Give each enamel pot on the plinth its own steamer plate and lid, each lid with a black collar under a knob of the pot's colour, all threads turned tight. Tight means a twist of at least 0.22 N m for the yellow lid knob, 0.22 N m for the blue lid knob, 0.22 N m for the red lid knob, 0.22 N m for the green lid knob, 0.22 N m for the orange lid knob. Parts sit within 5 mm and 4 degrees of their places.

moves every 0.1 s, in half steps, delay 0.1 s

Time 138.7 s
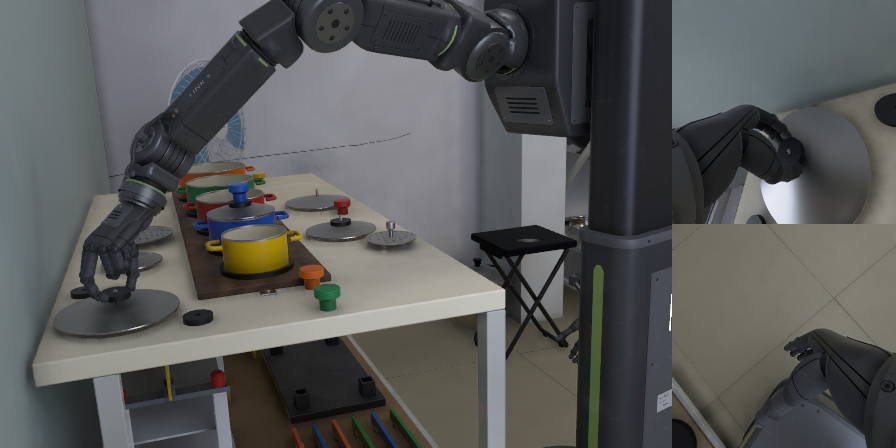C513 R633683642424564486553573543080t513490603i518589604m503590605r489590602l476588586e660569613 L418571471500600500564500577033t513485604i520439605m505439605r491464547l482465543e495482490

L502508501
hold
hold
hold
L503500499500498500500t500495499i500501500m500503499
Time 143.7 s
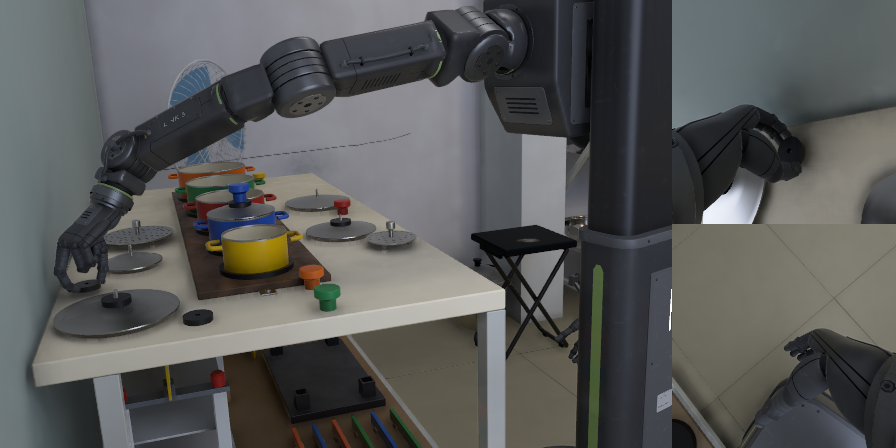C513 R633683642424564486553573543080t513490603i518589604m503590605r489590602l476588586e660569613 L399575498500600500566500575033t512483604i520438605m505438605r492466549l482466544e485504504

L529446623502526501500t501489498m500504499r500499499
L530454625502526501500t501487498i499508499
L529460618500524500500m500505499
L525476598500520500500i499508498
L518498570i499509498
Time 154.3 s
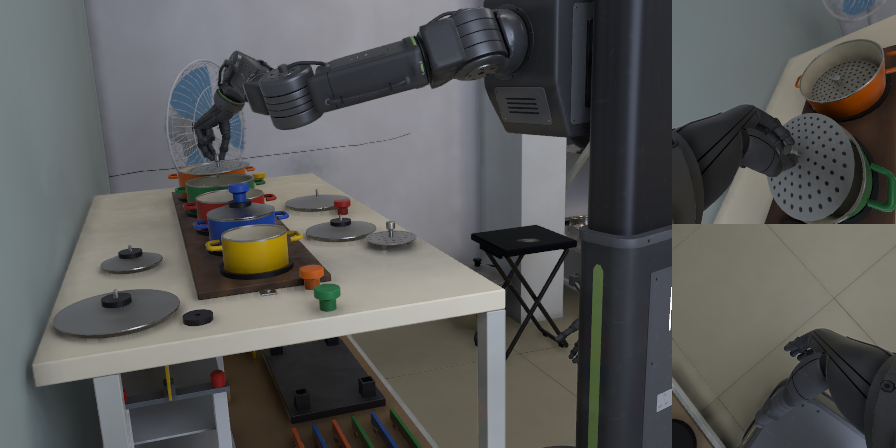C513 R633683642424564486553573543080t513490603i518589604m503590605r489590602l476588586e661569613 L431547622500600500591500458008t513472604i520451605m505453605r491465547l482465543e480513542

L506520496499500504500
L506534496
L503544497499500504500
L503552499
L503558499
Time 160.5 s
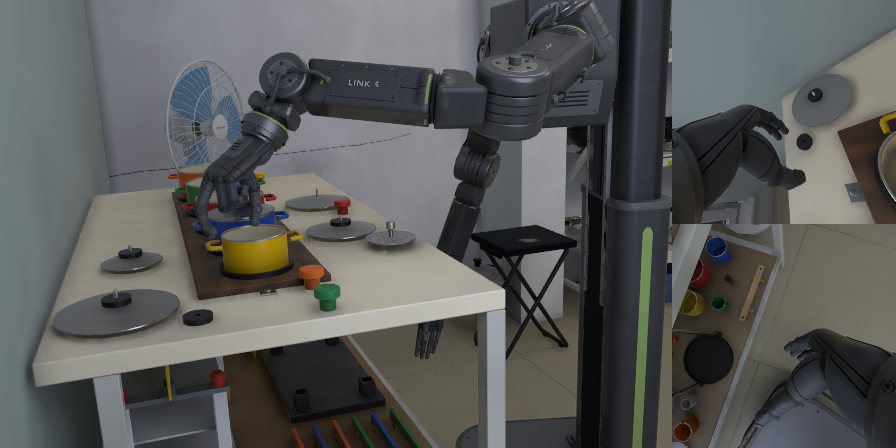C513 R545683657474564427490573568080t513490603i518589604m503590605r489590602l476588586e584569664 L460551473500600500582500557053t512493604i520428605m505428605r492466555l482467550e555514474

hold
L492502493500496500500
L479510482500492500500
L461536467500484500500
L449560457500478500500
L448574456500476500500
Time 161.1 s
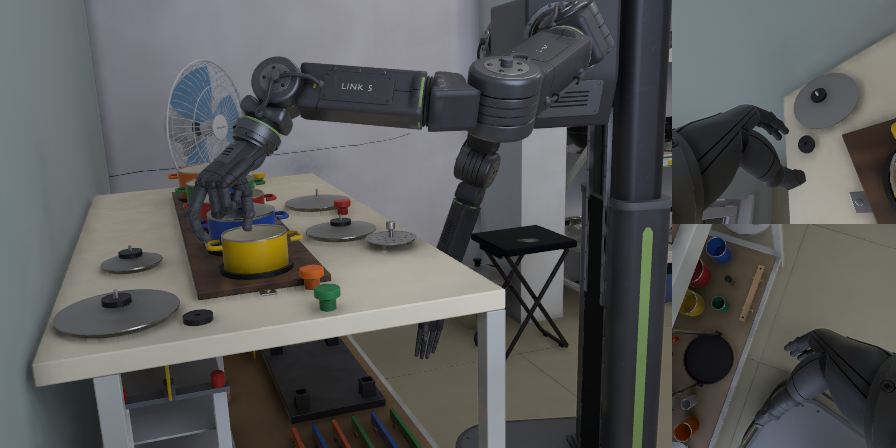C513 R545683657474564427490573568080t513490603i518589604m503590605r489590602l476588586e584569664 L457553470500600500580500561053t512493604i520428605m505428605r492466555l482467550e551515476

L454576461497478501500
L469566472497484501500
L483552483
L494534494
L499520497
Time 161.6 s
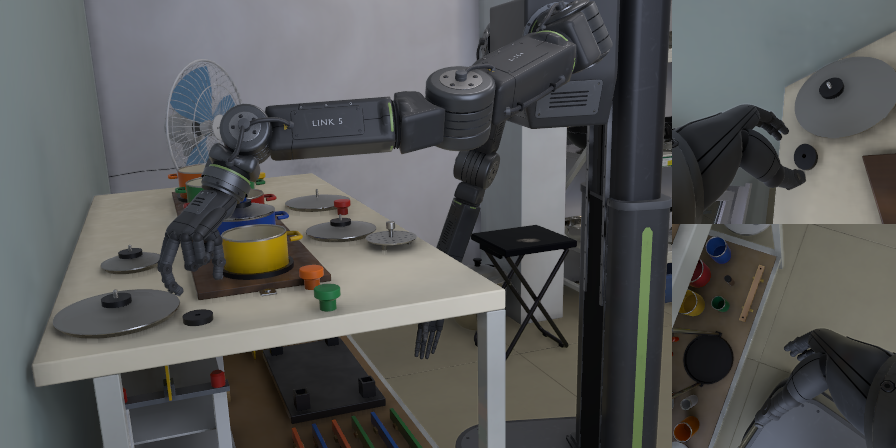C513 R545683657474564427490573568080t513490603i518589604m503590605r489590602l476588586e584569664 L448567462501600501571499571053t512493604i520428605m505428605r492466555l482467550e540518488

hold
hold
hold
hold
L502514501
L504528501
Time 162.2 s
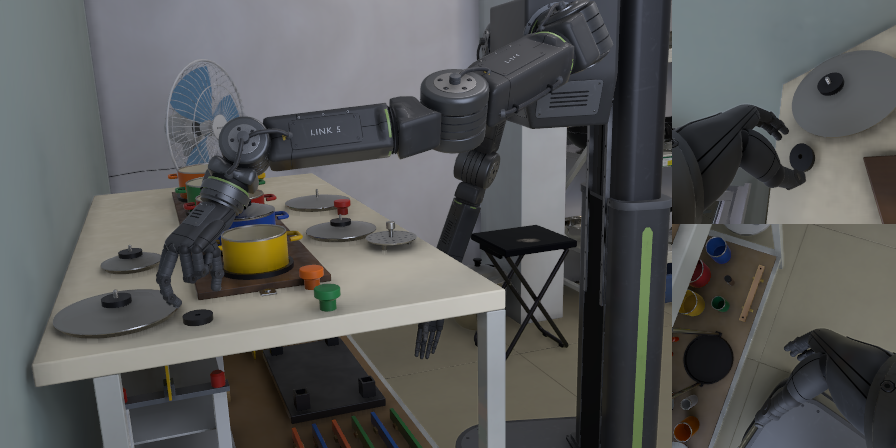C513 R545683657474564427490573568080t513490603i518589604m503590605r489590602l476588586e584569664 L448570462500600500570500571053t512493604i520428605m505428605r492466555l482467550e539519490

L504536501
L502532501
L502524501
L504516501t500496500i500503500m500503500
L504510501t500490500i500509500m500508500
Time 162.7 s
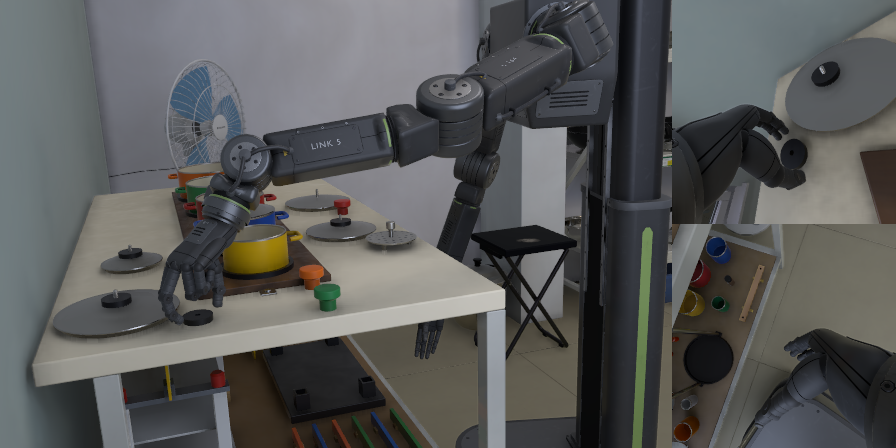C513 R545683657474564427490573568080t513490603i518589604m503590605r489590602l476588586e584569664 L448577462500600500570500571053t512493604i520428605m505428605r492466555l482467550e538521492

L504506501t500487500i500512500m500512500
Lt500498500i500501500m500501499
Lt500494500i500502500m500503499r500500499l500500499
Lt501490498i500504499m500504498r500500497l500500498
L502502501t501487498i500506499m500507499l501500498
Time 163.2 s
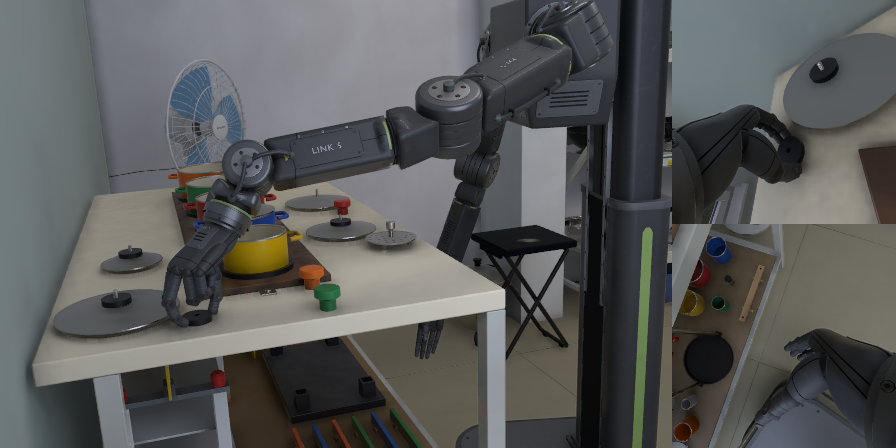C513 R545683657474563427490573567080t513490603i518589604m503590605r489590602l476588586e584569664 L448578462500600500570500571034t512483604i520437605m505436605r492466554l482467549e538522493

Ll501500498
Lt501488498i499507499m500507499r500500498l501499498
Lr500500498
Lt501487498i499507499r500500498l500500498
hold
Lr500500498l500500498
L503490503499502502500
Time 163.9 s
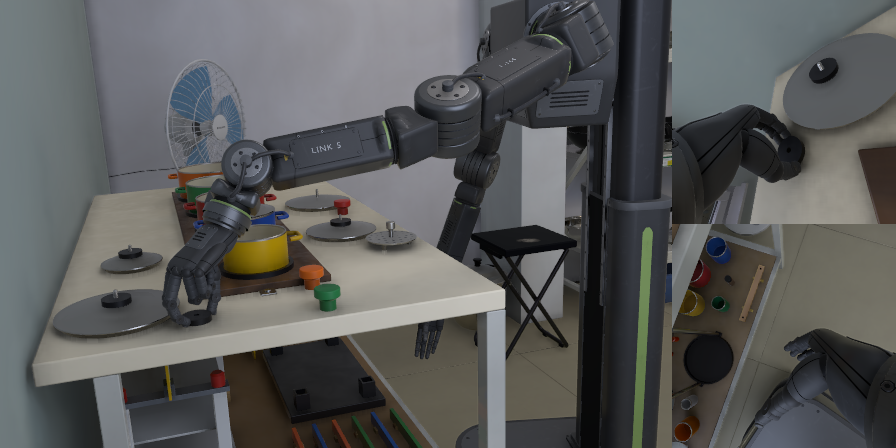C513 R545683657474563427490573567080t513490603i518589604m503590605r489590602l476588586e584569664 L448578462500600500570500571032t512482604i520438605m505438605r492466550l482467546e538521493

L504468508499506502500
L507444528499512502500t501489498i500506499m500505499r500499498l500499499
L513426560500518500500t501491498i500505499m500504499
L519420589500524500500m500505499l500499499e536486453
L522420607500528500500t502489498r499499499
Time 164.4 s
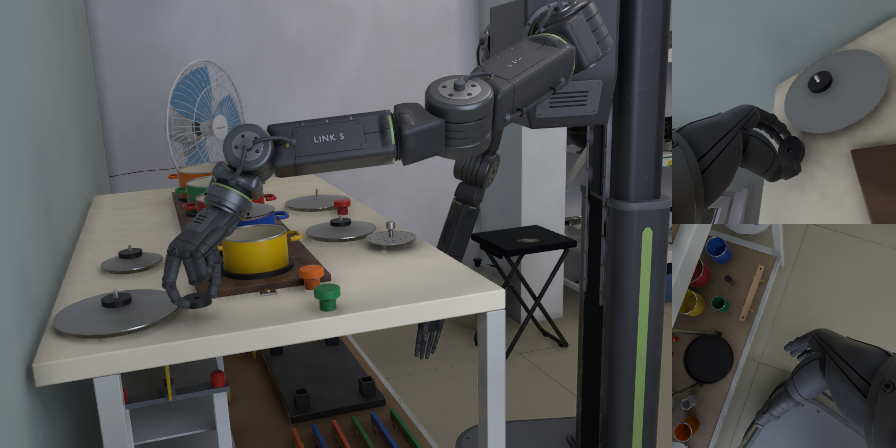C513 R545683657474564427490573568080t513490603i518589604m503590605r489590602l476588586e584569664 L448569468499600500575501566032t512482604i520438605m505437605r492465548l482466544e543520486

L521422615501528498500t502487497i499506499m500506498l500499499
L522424618501528498500
L522424618501528498500i499507499r500499500
L522422618500530500500t501487497e494466492
L520424613501528498500e489452494
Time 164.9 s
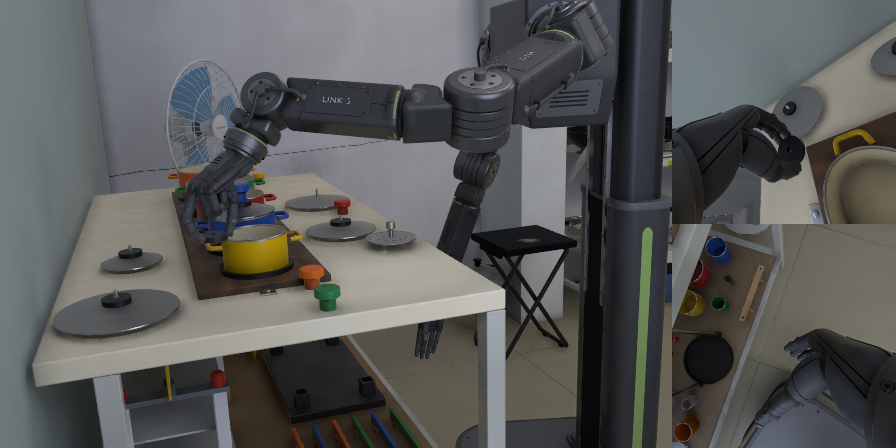C513 R545683657474563427490573568080t513490603i518589604m503590605r489590602l476588586e584569664 L452555489499600499586501551032t513482604i520438605m505438605r491464547l482465543e546518482

L521430605501526498500e484440497
L517442591503520499500e483444500
L513454570503514499500e484452503
L509468548e488464504
L506482525
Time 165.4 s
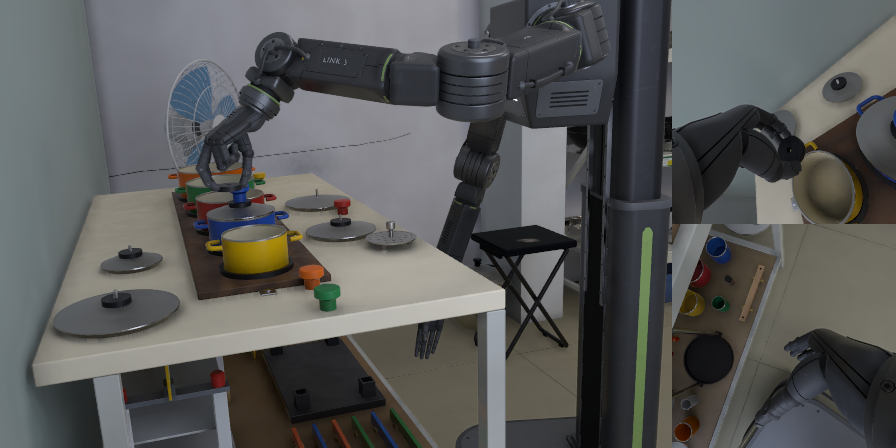C513 R545683657474563427490573567080t513490603i518589604m503590605r489590602l476588586e584569664 L455542509499600499593501536032t513482604i520438605m505438605r492464547l482465543e544508481

Lt500492498i499505499m501504499
hold
hold
hold
B498497496
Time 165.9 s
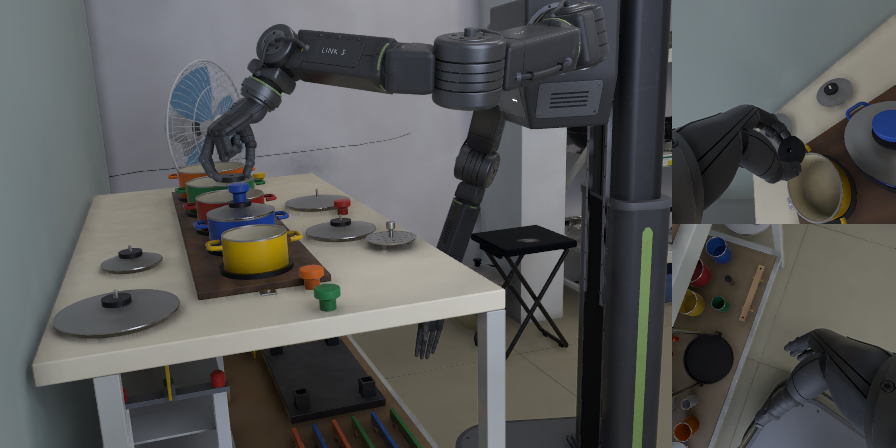C513 R545683657474563427490573568080t513490603i518589604m503590605r489590602l476588586e584569665 L456540512500600500594500535032t513483604i520438605m506438605r492464547l482465543e543505481

B493487486
B486473472
B479461459
L507490515 B474454451
B472451448
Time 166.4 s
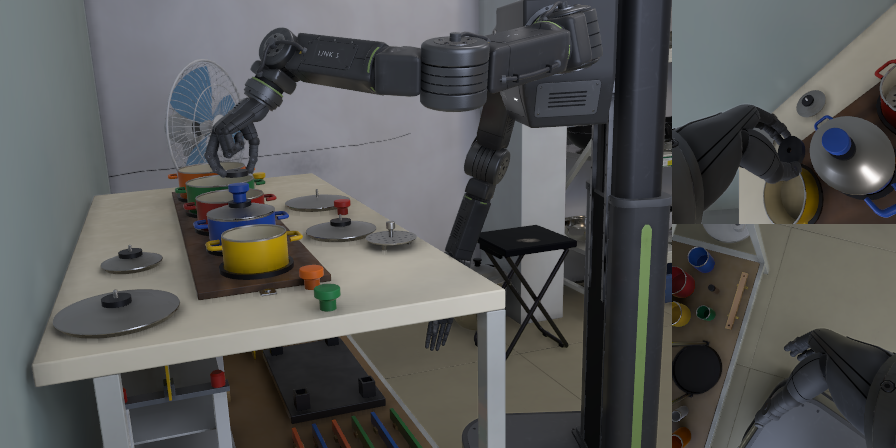C513 R556683672468564430495573568080t513490603i518589604m503590605r489590602l476588586e596569677 L456540534500600501596500528032t513483604i520438605m506438605r492464547l482465543e541505497

B473454450
B477460456
B483471467
B491484482
hold
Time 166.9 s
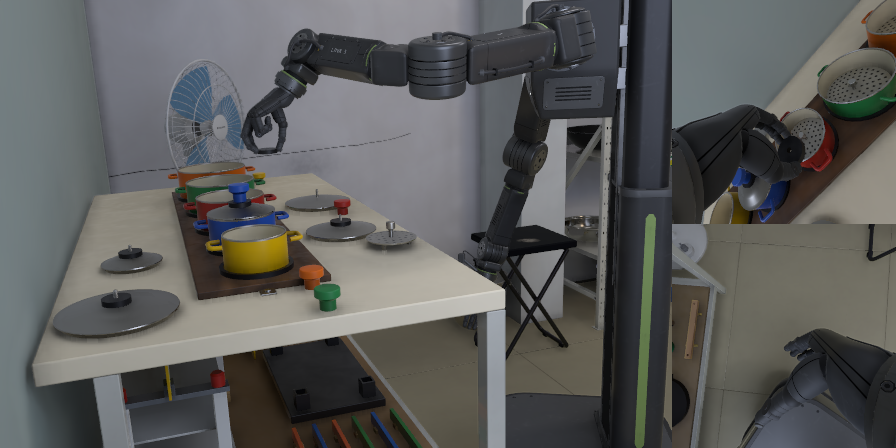C513 R586683704456563436507573568080t513490603i518589604m503590605r489590602l476588586e625569701 L464539586500600499599500511032t513483604i520438605m506438605r492464547l482465543e540505534

hold
hold
hold
hold
hold
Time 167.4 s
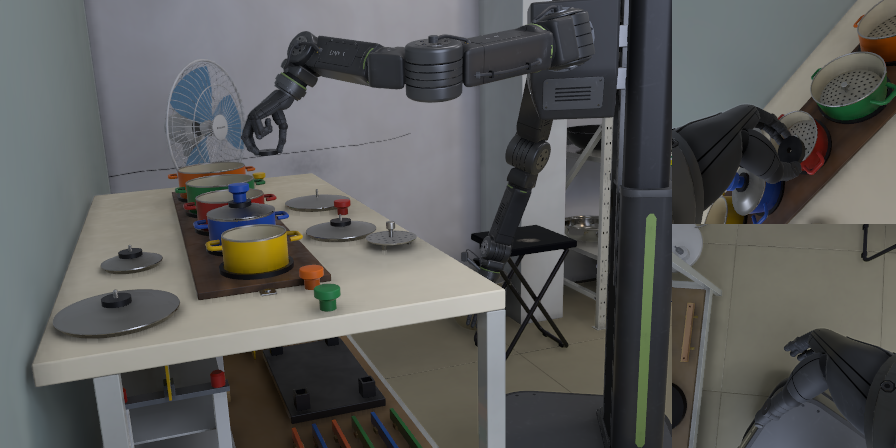C513 R587683704456564437508573568080t513490603i518589604m503590605r489590602l476588586e627569702 L463540587500600500600500510032t513483604i520438605m506438605r492464547l482465543e540505535

hold
hold
hold
Lt501490499i500504500
hold
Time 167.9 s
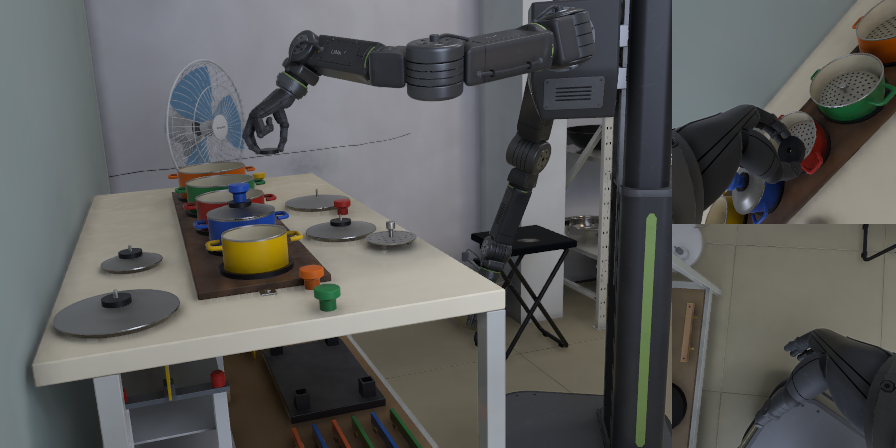C513 R587683704456564436507573568080t513490603i518589604m503590605r489590602l476588586e627569702 L464540587500600500600500510032t513483604i520438605m506438605r492464547l482465543e540505535

hold
hold
L507488511500504500500e497488503
L514482526500510500500e494476504
L528496554500520500500e493468508
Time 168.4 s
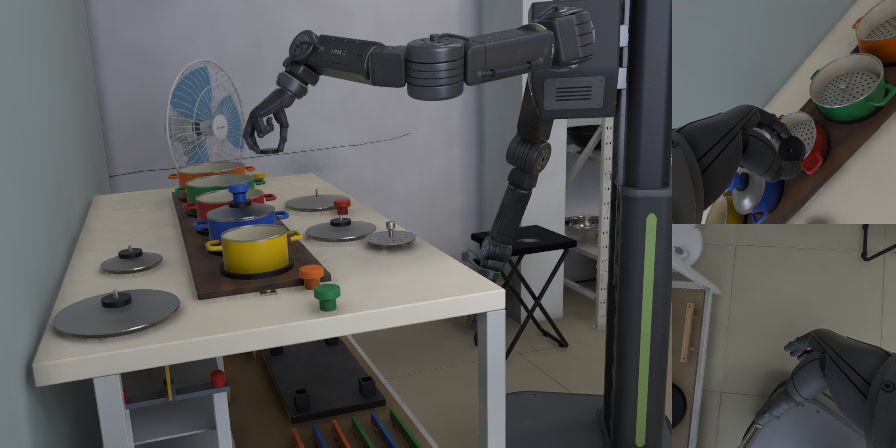C513 R587683704456564436507573568080t513490603i518589604m503590605r489590602l476588586e627569702 L464540588500600500600500510032t513482605i520438605m506437605r492464547l482465543e540505535

L540522580500528500500e488470515
L547544597500532500500e486488523
L551556603500534500500t502489498i499505499m499505499e484506533
L552560605501534498500t502488497i499506499m499506499e482522538
L552562605501536498500t502487497i499507499e483528543
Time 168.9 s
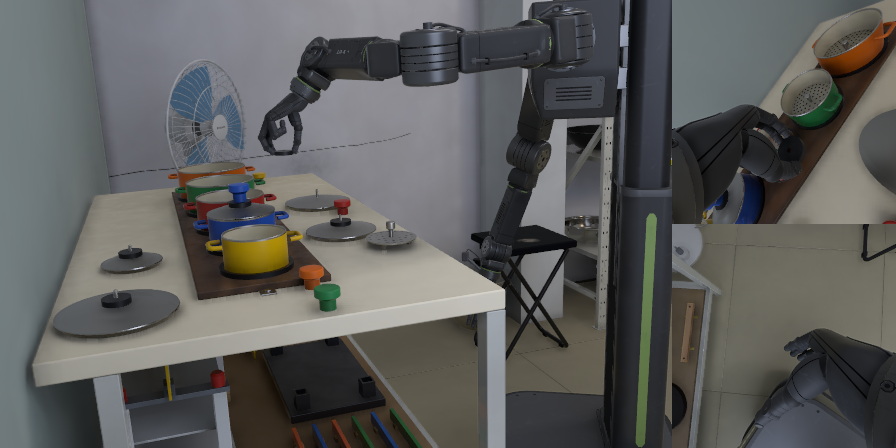C513 R587683704456563436507573568080t513490603i518589604m503590605r489590602l476588586e627569703 L471544603500600500600500491032t513482605i520438605m505437605r492464547l482465543e538501539

L552562605501536498500t501491498i499505499m500504499e484532545
L550560605502534501500e485536550
L547558597502532501500e487540550
L540554584502528501500t500491498
L530548559502520501500
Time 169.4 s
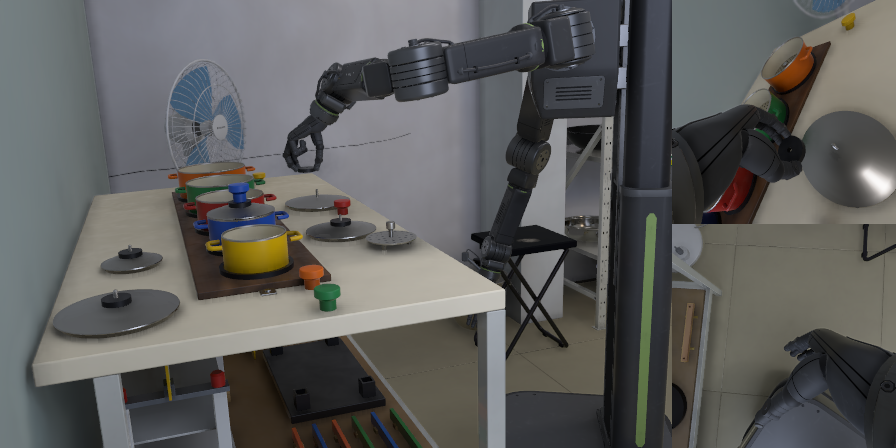C513 R587683704456563436507573568080t513490603i518589604m503590605r489590602l476588586e627569702 L482558627500600500594500465032t514482604i520438605m505438605r492464547l482465543e534509550

L521542537500512500500
L511532517
L506520506
hold
hold
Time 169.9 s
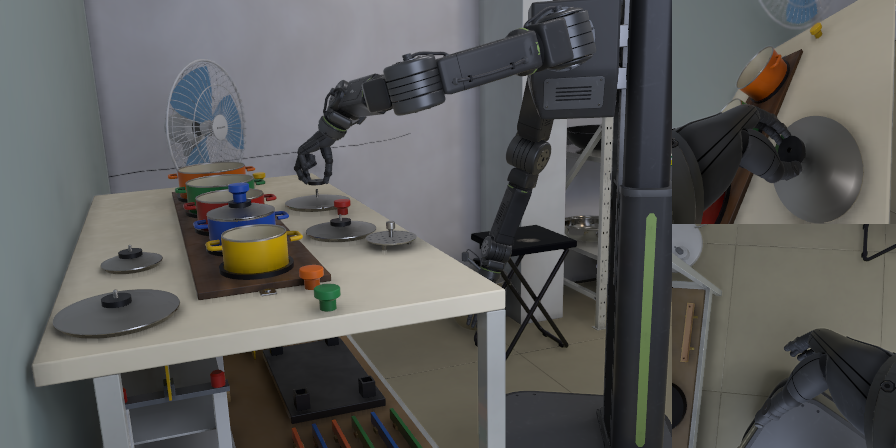C513 R587683704456563436507573568080t513490603i518589604m503590605r489590602l476588586e627569702 L485566634500600500591500458032t513483604i520438605m505438605r492464547l482465543e534512553

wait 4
L501500496
hold
hold
L501498498
hold
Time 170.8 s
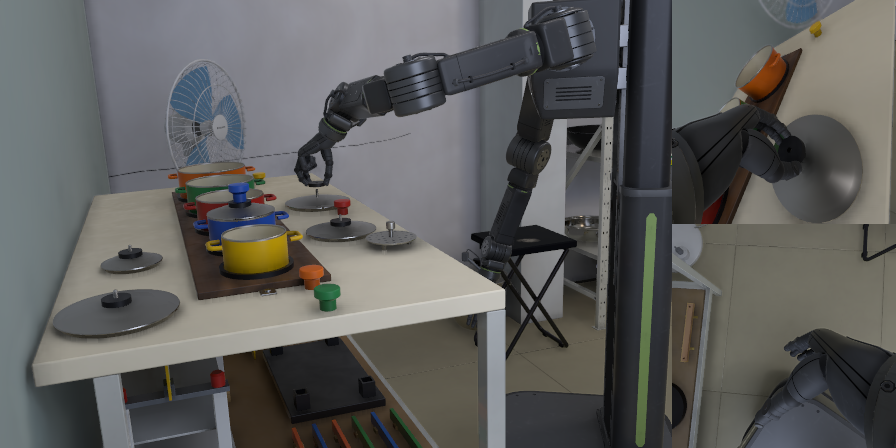C513 R587683704456563436507573568080t513490603i518589604m503590605r489590602l476588586e627569702 L485566634500600500591500458032t513483604i520438605m505438605r492464547l482465543e534513553

hold
L500500500t499491498
L498502499502500501500
L498506499
L501510498
L501512498
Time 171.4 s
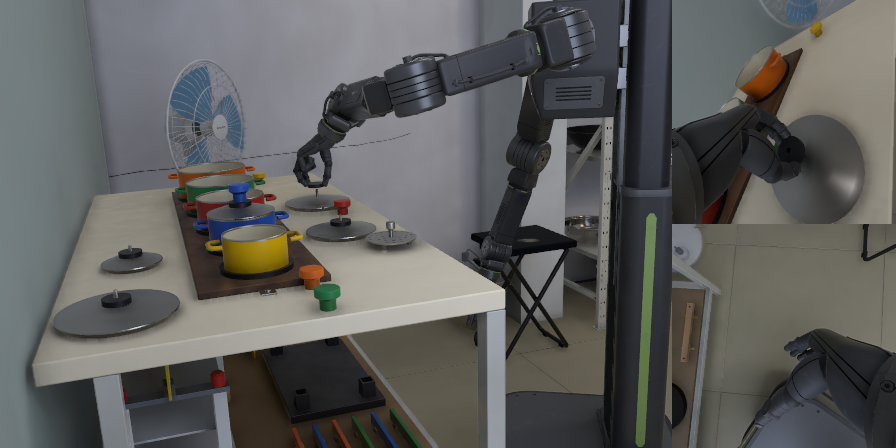C513 R587683704456563436507573568080t513490603i518589604m503590605r489590602l476588586e627569702 L484567634500600500591500458032t512483604i520438605m505438605r492464547l482465543e534513553

L503512499
L503512499
L503512499
L503512499
L502512501
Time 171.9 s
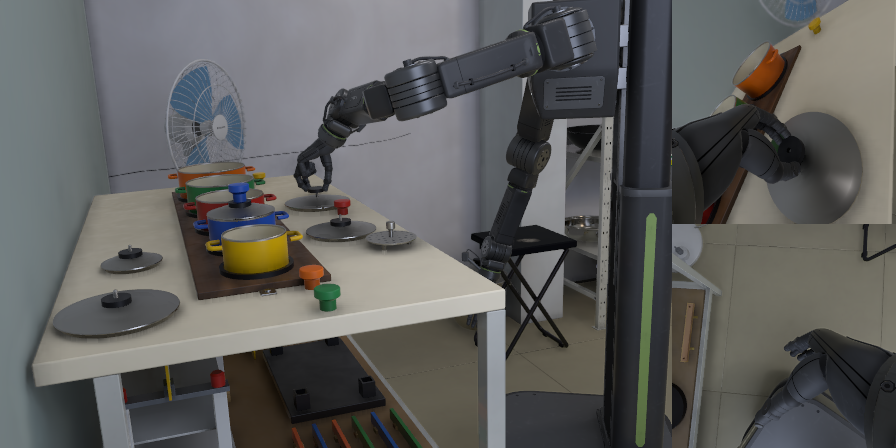C513 R587683704456563436507573568080t513490603i518589604m503590605r489590602l476588586e627569702 L484570633500600500591500458032t512483604i520438605m505438605r492464547l482465543e534515554

L502514501
L501514498
L501510498t502491499
hold
hold
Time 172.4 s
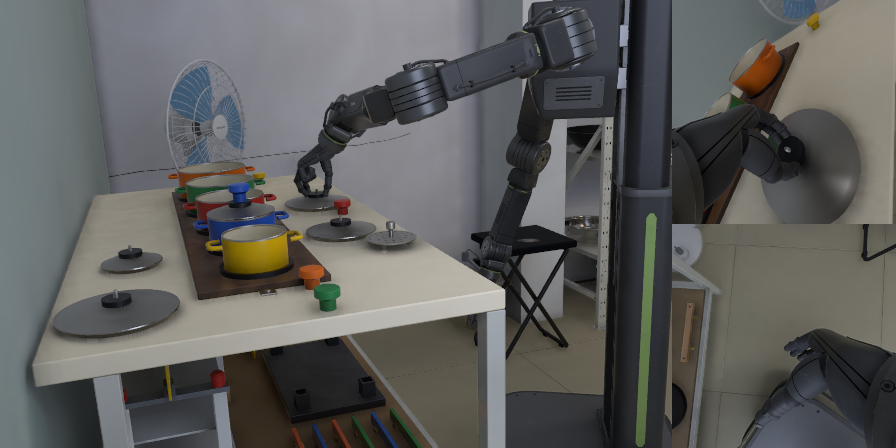C513 R587683704456563436507573568080t513490603i518589604m503590605r489590602l476588586e627569702 L484573634500600500591500458032t512483604i520438605m505438605r492464547l482465543e535516554

hold
L503498499499498502500t500493499i500503500m500503499
L503498499499494502500t500498500i500501500m500501500
Lt500501500i500499500m500499500
Lt500501500i500499500m500499500
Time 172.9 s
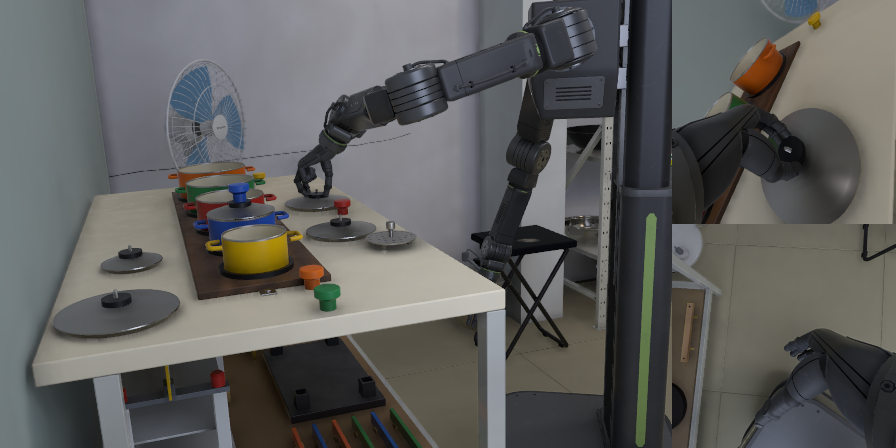C513 R587683704456563436507573568080t513490603i518589604m503590605r489590602l476588586e627569702 L484573633499600500592501460034t513483605i520437605m505437605r492464547l482465543e535516554

L502496501t500502500i500498500m500498500
L503490499t500502500i500497500m500497500
L503472497t500506500i500494500m500494500r500501501l500501501
L506456489t500503500i500498500m500498500r500500503
L521446465498502499500t500505500i500496500m500497500r500501503l500502504
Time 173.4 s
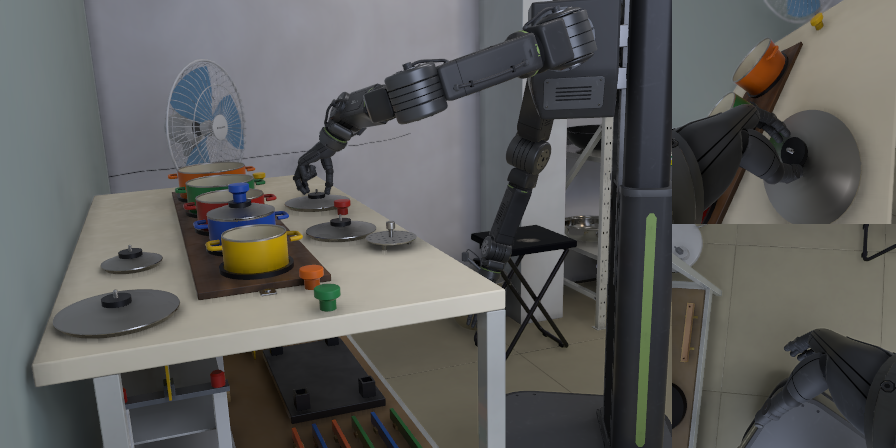C513 R587683704456563436507573568080t513490603i518589604m503590605r489590602l476588586e627569702 L484570633499600500592501461043t512488605i520432605m505432605r492464548l482465543e534516554

L535448436i500498500r500502504e516466429
L551462410r500502504
L557474397501502498500l501500504
L557488397501504498500r500501502
L551496408r500500502
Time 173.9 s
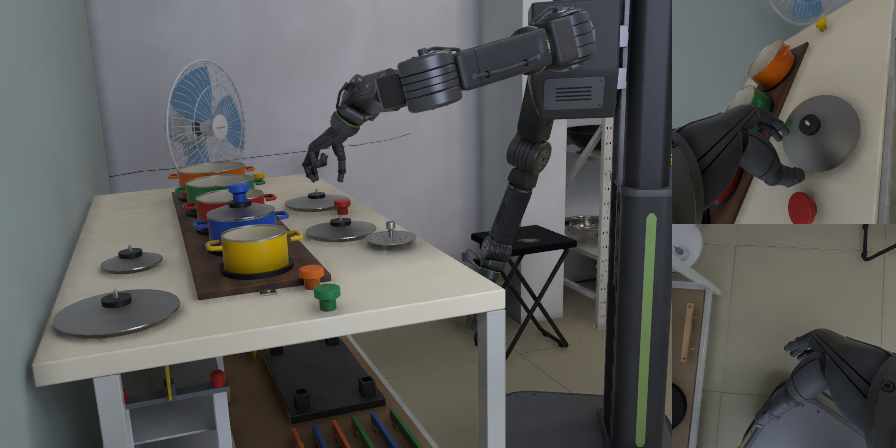C513 R587683704456563436507573568080t513490603i518589604m503590605r489590602l476588586e627569703 L492562619499600500591501459048t512491605i520430605m505431605r492467553l482467548e539510540

L538510433
L525518458
L514520479r500500501
L507516492
hold
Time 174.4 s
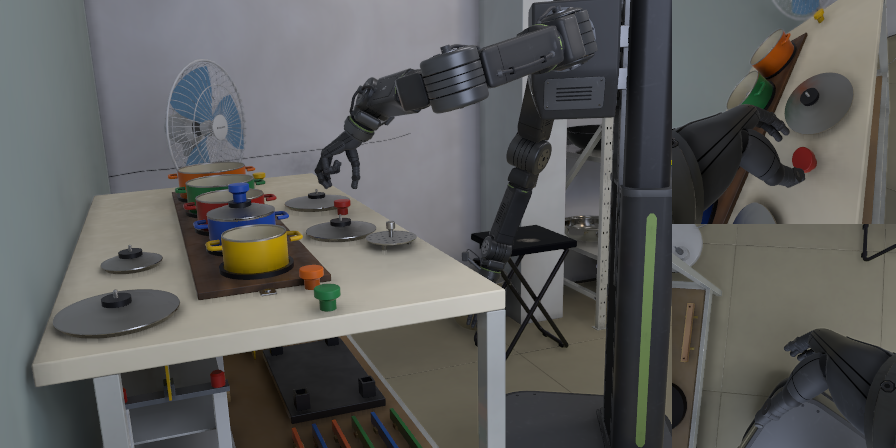C513 R587683704456563436507573568080t513490603i518589604m503590605r489590602l476588586e627569703 L498564607500600500591500458048t512491605i520430605m505431605r492467555l482467550e546510527

hold
hold
hold
L501512498
L501526498
L501536498
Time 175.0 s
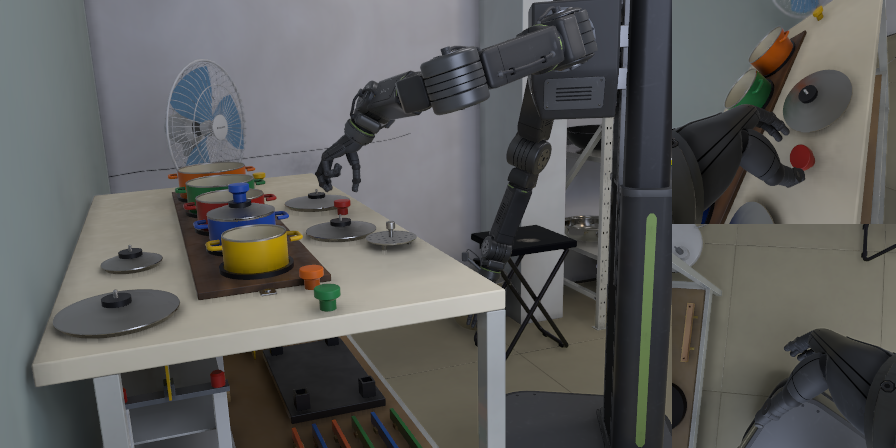C513 R587683704456563436507573568080t513490603i518589604m503590605r489590602l476588586e627569703 L499566607500600500591500458048t512491605i520430605m505431605r492467555l482467550e547510527

L503536499
L503528499
L503520499t500498500i500503500m500503500
L502512501t500492500i500508500m500508500
L502508501t500488500i500512500m500512500
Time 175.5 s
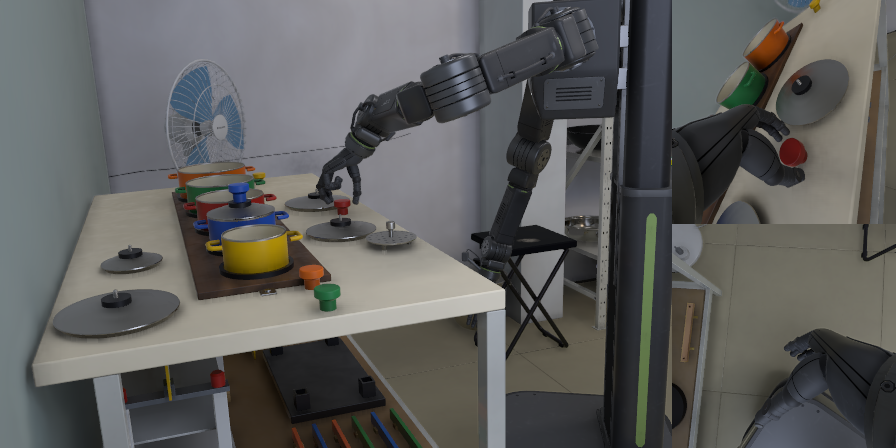C513 R587683704456563436507573568080t513490603i518589604m503590605r489590602l476588586e627569703 L499573607500600500591500458046t512491605i520432605m505432605r492467555l482467550e547513528

Lt500498500i500502500m500502500
Lt501492499i499504499m500503499r500499499
Lt501483496i499507498m500507498r500500498l500500498
Lt502474492i499514497m500513496r500500497
Li499513497
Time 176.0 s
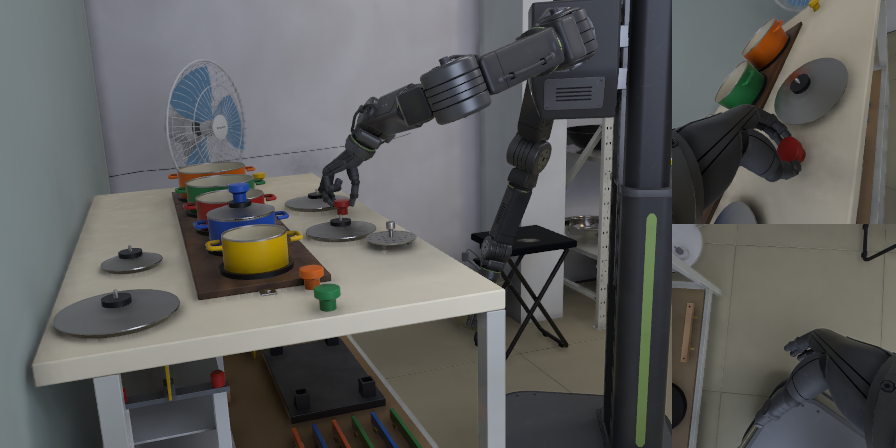C513 R587683704456563436507573568080t513490603i518589604m503590605r489590602l476588586e627569703 L499573607500600500591500458029t513481604i520439605m505440605r492466554l482467549e547514528

Li498514497m500513496r500500498l501500498
Lt502477493r500500498
Lr500500498l501500498
Lr500500498l500500498
hold
L502488494500494500500t502478493i499511497m500511496r500500498l500500498
L501472485500484500500r500499498e499484496
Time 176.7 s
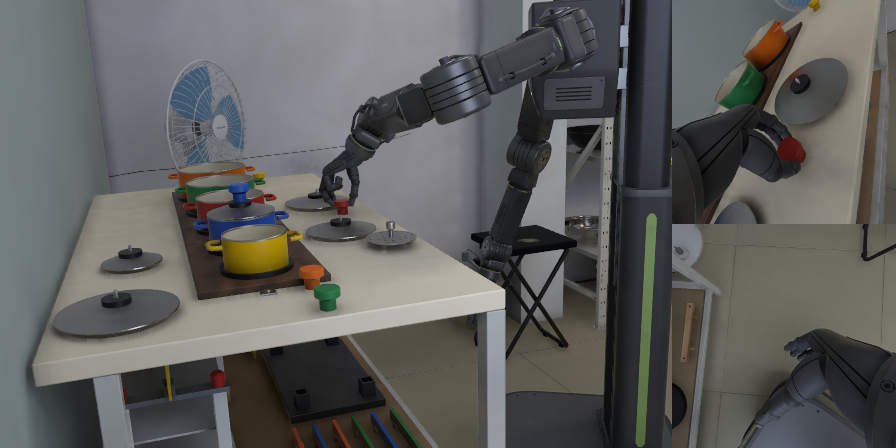C513 R587683704456563436507573568080t513490603i518589604m503590605r489590602l476588586e627569703 L499573607500600500591500459028t512481604i520440605m505441605r492467550l482467545e547514528

L500460470500472500500t502479494m500510497l500499499
L501458454500462500500l500499499
L500464439500456500500r500499499
L499470430500454500500
L499476425500452500500
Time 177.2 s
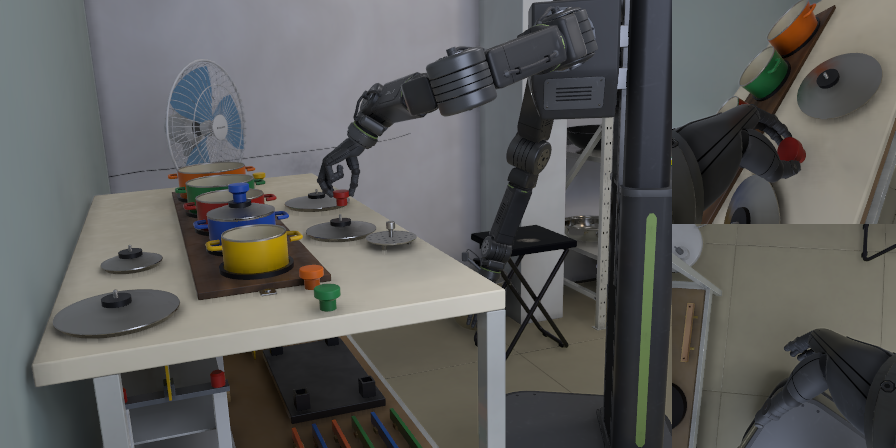C513 R587683704456563436507573568080t513490603i518589604m503590605r489590602l476588586e627569703 L498566599500600500598500480028t512481604i520440605m505440605r492465548l482466543e549511525

L499478423500452500500
L501478426498452499500t503480494r499499499l500499499
L501478426498452499500
L499478425498452499500e518480479
L499478425500454500500e513460481
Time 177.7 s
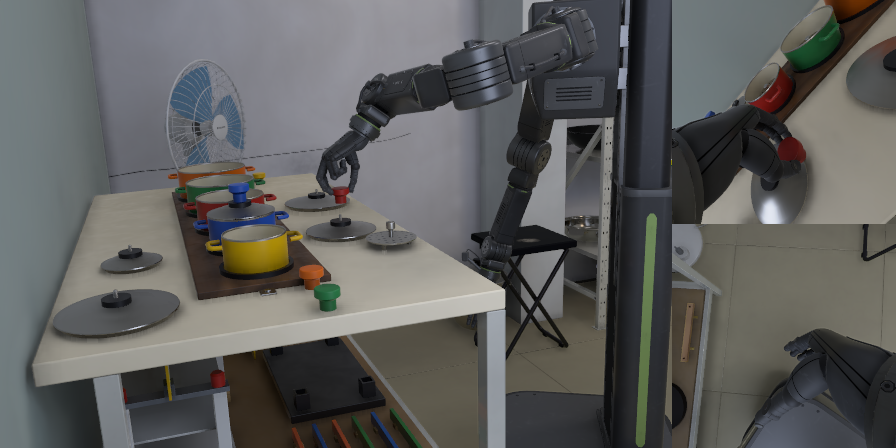C513 R587683704456563436507573568080t513490603i518589604m503590605r489590602l476588586e627569703 L498561582500600500598500518028t513481604i520440605m505441605r491464547l482465542e555508518

L499480423500454500500t502478493r500499500e510438484
L501480424500452500500e507428487
L500490432498458499500e505440491
Re500500500 L501506448498470499500e504466495
L501518466498482499500
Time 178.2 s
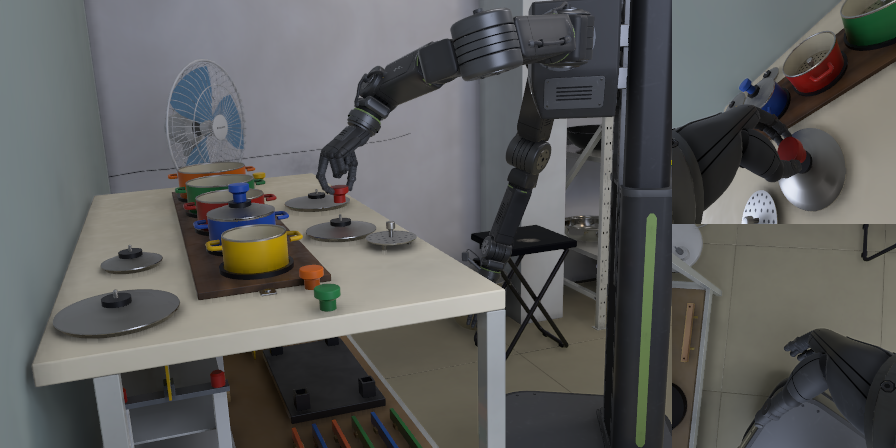C513 R587683704456563436507573568080t513490603i518589604m503590605r489590602l476588586e626569702 L497559568500600501589500545028t513481604i520440605m505441605r491464547l482465542e557497515

L502516484
L502510494
hold
hold
L502500501
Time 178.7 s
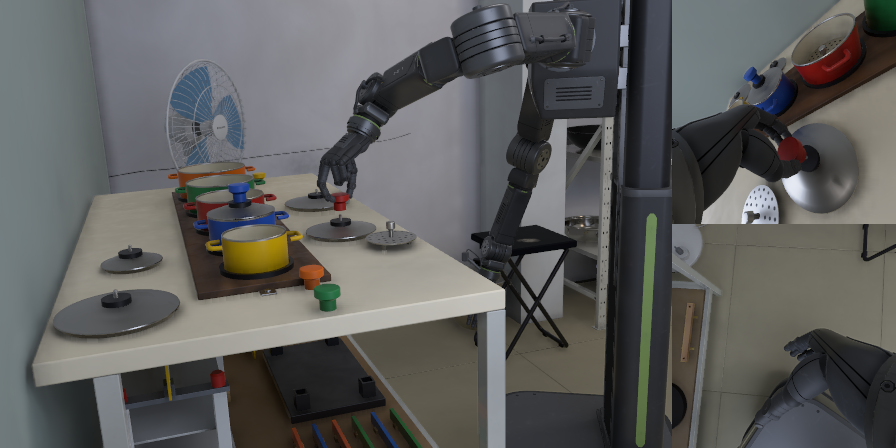C513 R587683704456563436507573568080t513490603i518589604m503590605r489590602l476588586e627569702 L497562565500600500586500550028t513481604i520440605m505441605r491464547l482465542e557496515

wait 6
L503498503
Lt501479494m500511496
hold
L502498501
hold
hold
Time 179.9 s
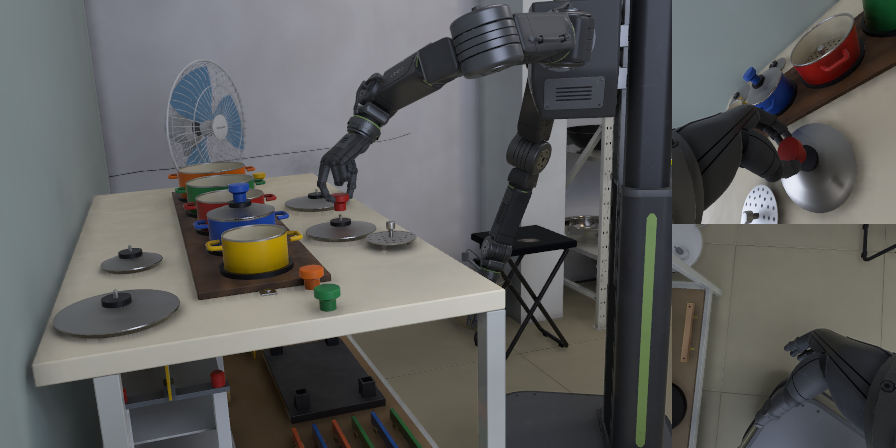C513 R587683704456563436507573568080t513490603i518589604m503590605r489590602l476588586e627569702 L497562565500600500586500550028t513481604i520440605m506441605r491464547l482465542e557496515

L501502498
L501506496499500502500
L501508496
hold
hold
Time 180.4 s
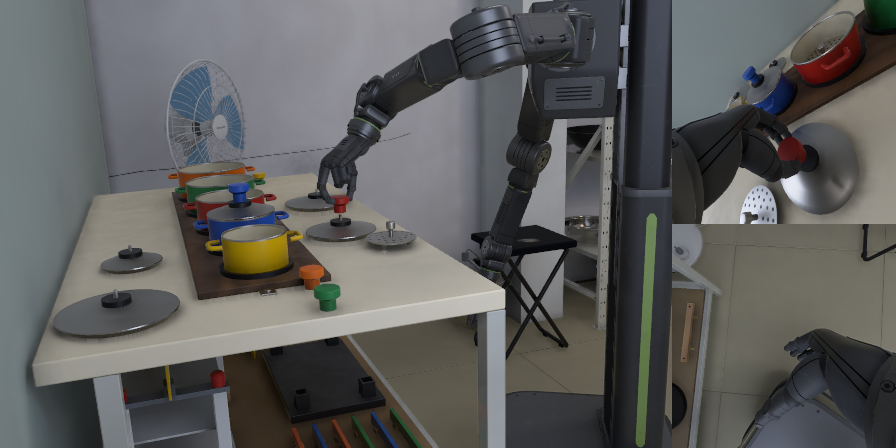C513 R587683704456563436507573568080t513490603i518589604m503590605r489590602l476588586e627569702 L497563565500600500586500550028t513481604i520440605m506441605r491464547l482465542e557497515

hold
L502498501
hold
L502500501502500501500
L501502503
L501506504
L501508503
L501508503
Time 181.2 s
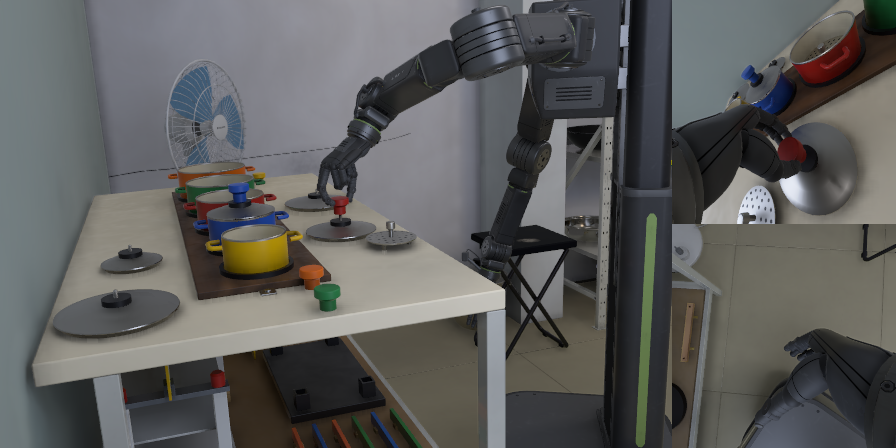C513 R587683704456563436507573568080t513490603i518589604m503590605r489590602l476588586e627569702 L497564565500600500586500550028t513481604i520440605m506441605r491464547l482465542e557497515

L502508501
L502510501
hold
L503508499
Lt502477493m499511496
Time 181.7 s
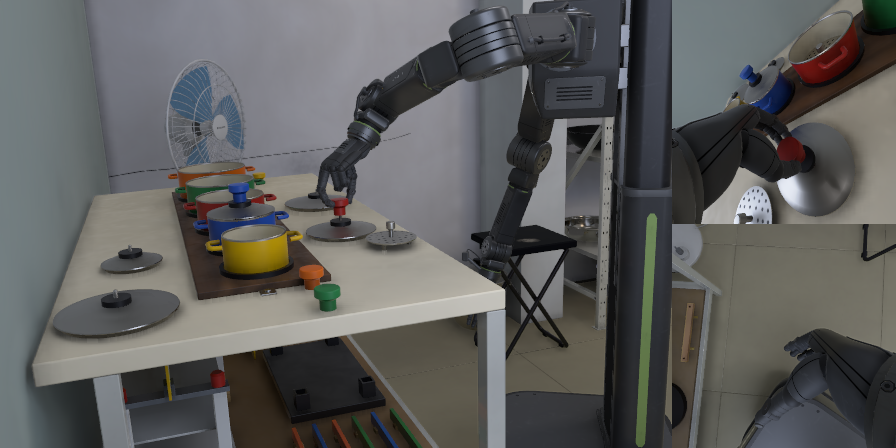C513 R587683704456563436507573568080t513490603i518589604m503590605r489590602l476588586e627569702 L497564566499600500586501550028t513481604i520441605m506441604r491464547l482465542e556497515

hold
Lt502476492i498512497
L503506499
L503496499
L502484501
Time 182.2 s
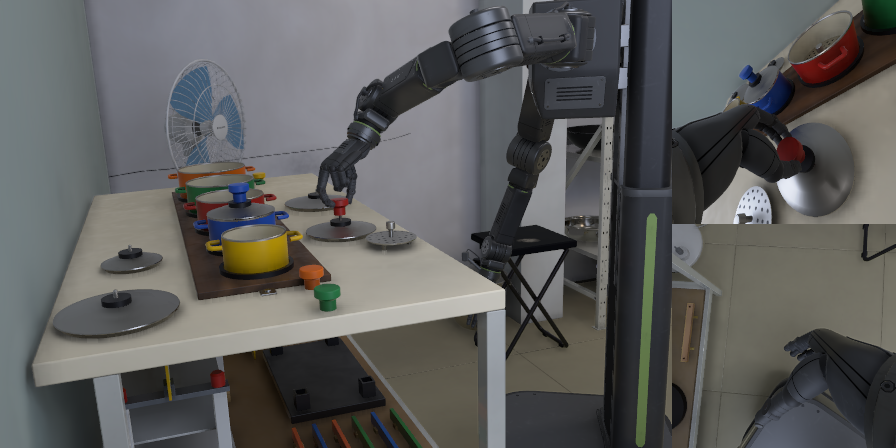C513 R587683704456563436507573568080t513490603i518589604m503590605r489590602l476588586e627569702 L497564566499600500586500550028t513481604i520441605m505441604r491464547l482465542e556497515

L502478501
L502474501
L504480501
L504486501
L502492501
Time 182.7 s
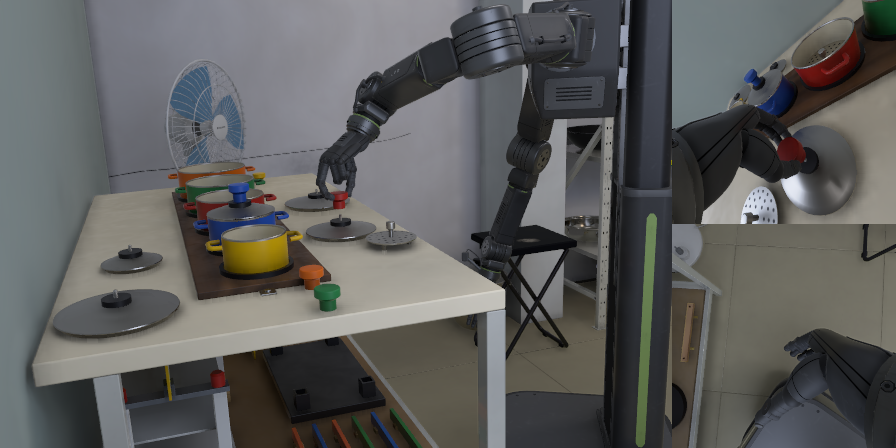C513 R587683704456563436507573568080t513490603i518589604m503590605r489590602l476588586e627569702 L497561566500600501586500550028t513481604i520440605m505441604r491464547l482465542e557497515

hold
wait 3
L503502499
L503504499498500499500
L503508499
L503510499
